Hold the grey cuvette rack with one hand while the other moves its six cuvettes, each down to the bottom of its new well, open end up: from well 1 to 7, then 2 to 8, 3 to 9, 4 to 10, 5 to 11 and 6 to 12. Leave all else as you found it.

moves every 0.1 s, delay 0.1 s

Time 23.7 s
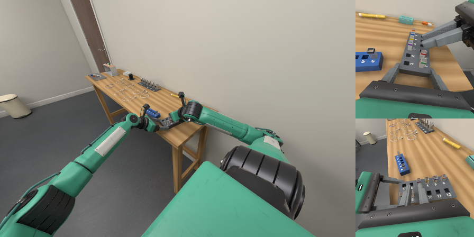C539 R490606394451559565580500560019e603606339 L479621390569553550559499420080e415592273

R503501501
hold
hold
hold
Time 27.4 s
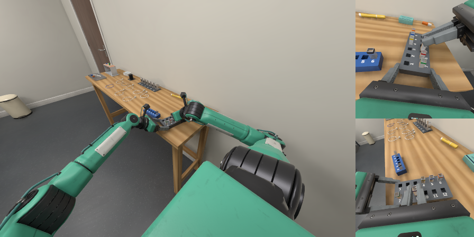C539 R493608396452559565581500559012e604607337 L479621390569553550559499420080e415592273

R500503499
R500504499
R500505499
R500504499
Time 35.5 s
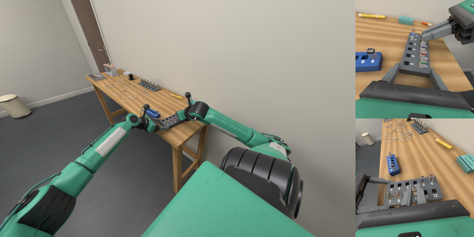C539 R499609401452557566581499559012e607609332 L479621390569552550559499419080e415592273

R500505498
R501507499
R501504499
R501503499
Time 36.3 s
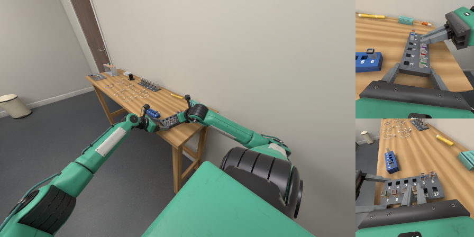C539 R499613401452559565581499559012e607610331 L479621390569552550559499419080e415592273

hold
R500501499
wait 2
R500500499
R500500499499500500510
R500499499500500500507
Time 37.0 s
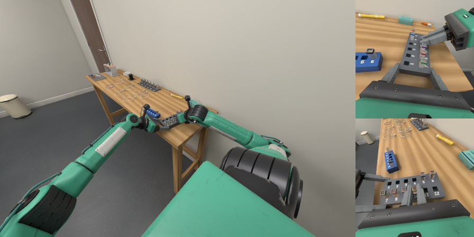C539 R499614401452558566581500559012e607611331 L479621390569552550559499419080e415592273

hold
hold
R500498498
R500493499
R500487499
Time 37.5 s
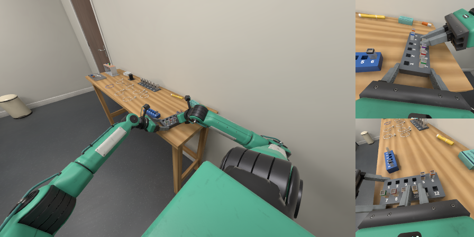C539 R499614400452558566581499559019e607611330 L479621390569552550559499419080e415592273

R500483499e501489509
R501483500e501489508
R506488504
R511494507
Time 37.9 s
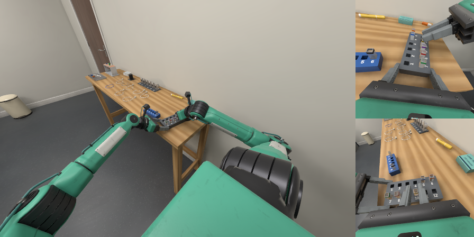C539 R499608401452558566581499559019e607608333 L479621390569552550559499419080e415592273

R513498508
R511500506
R506501503
R502501501
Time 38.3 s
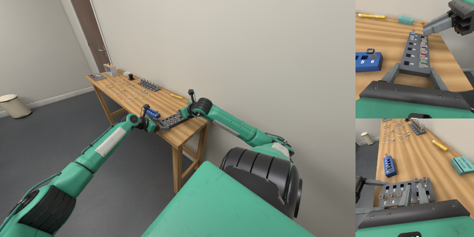C539 R504607404452558566580500559019e609608331 L479621390569552550559499419080e415592273

R501500500
hold
hold
hold
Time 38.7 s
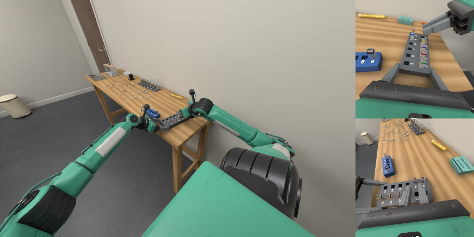C539 R504608405452558566581499559019e609609330 L479621390569552550559499419080e415592273

R496502505499500500500
R492506511499501499500
R489510514499501499500
R489511515
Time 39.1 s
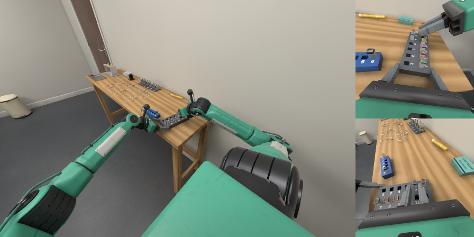C539 R502610408453560565581500559019e608608333 L479621390569552550559499419080e415592273

R492509512
R495506506e497497506
R497503501
hold
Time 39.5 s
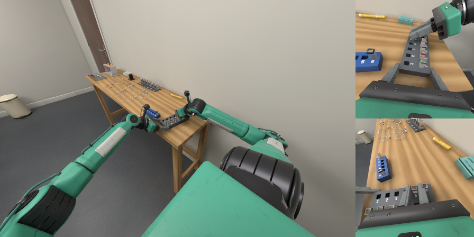C539 R499614413453560565581500559019e605606337 L479621390569552550559499419080e415592273

R500498499
R500498499500500500481
R500499499
hold
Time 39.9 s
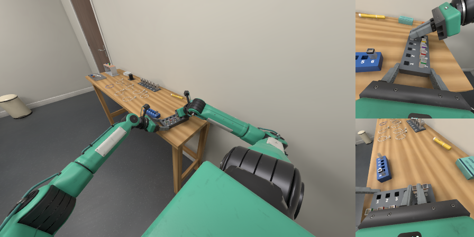C539 R499614413453560565581500559012e605606337 L479621390569552550559499419080e415592273

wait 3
R500498499
R500492499
R500485499
R500482499
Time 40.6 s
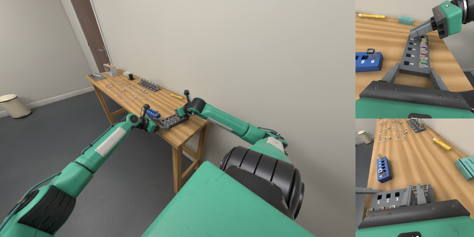C539 R499613413453560565581500559012e605605338 L479621390569552550559499420080e415592273

R501484497
R507488490
R513494481
R514499480
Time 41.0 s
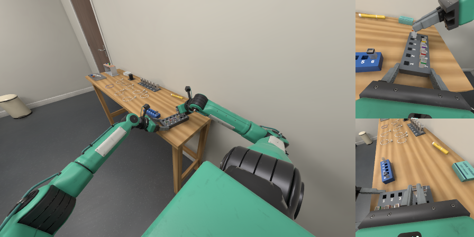C539 R501606410453560565581500559012e606604338 L479621390569552550559499419080e415592273

R511502484
R506503491
R502502496
hold
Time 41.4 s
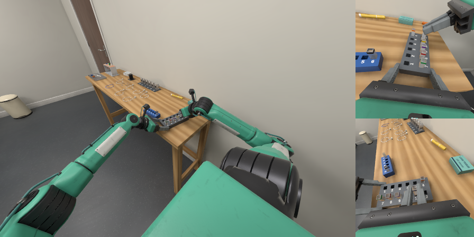C539 R505607405453560565581500559012e608608331 L479621390569552550559499420080e415592273

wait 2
R500500499
R500502498e501498499
R500504498e501499499
R500504499
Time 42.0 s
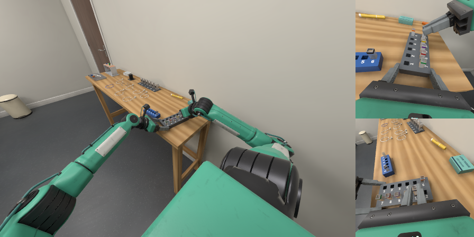C539 R505609405453560565581500559012e609609330 L479621390569552550559499419080e415592273

R500504499
R500504499
R500504499
R500504499
